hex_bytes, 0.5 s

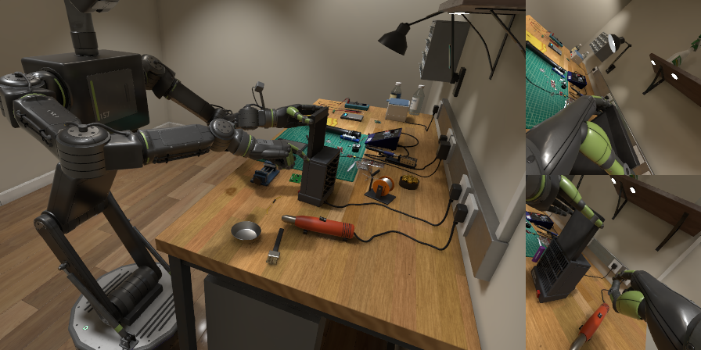R 88 397 774, 49 87 7, 86 -50 11, 0, tips 33 78 95, 29 110 121, 6 40 64, -10 37 59, -22 37 54. L 189 288 965, 87 -2 -49, -49 2 -87, 96, tips 16 20 120, 21 -109 122, 4 -108 125, -12 -108 121, -28 -106 101. Camera 575, 2 47 88, 100 -4 0

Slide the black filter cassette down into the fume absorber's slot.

8037F97F4800800800FFF80080080080080080080080080080080080080080080066A8057EC8027F87F9000800800800800800800800800800800800800800800800
